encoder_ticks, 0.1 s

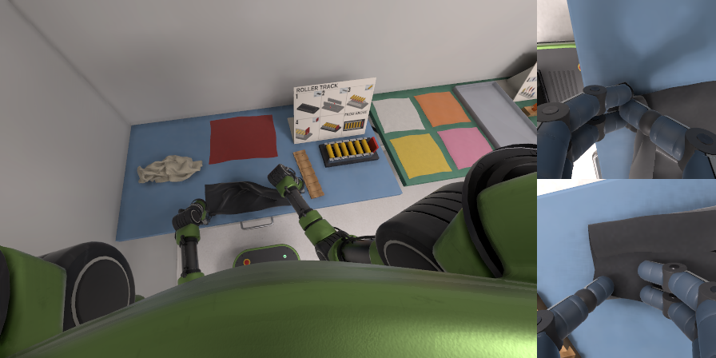R joints -20 -2 83 -36 -98 -64, 406 -172 827, 0 0 -100, 9 100 0, 20, tips 0 -19 146, 12 18 146, -12 18 146. L joints 9 -23 100 17 -40 152, 358 246 826, 0 0 -100, 99 -14 0, 0, tips 0 3 140, 12 -5 144, -12 -5 143. Torso joints 781. Base. Head -9 66. Camera 91 -9 1764, 40 -6 -91, -15 -99 0
1823,2020,2987,1637,935,1317,20,0,-19,146,12,18,146,-12,18,146,2156,1781,3190,2247,1595,3782,0,0,3,140,12,-5,144,-12,-5,143,781,0,0,2048,1951,2797

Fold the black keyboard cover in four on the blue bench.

1822,2024,2968,1638,948,1326,21,0,-20,145,12,18,146,-12,19,146,2156,1782,3190,2247,1595,3783,0,0,-15,129,12,11,135,-12,10,135,781,0,0,2048,1951,2797
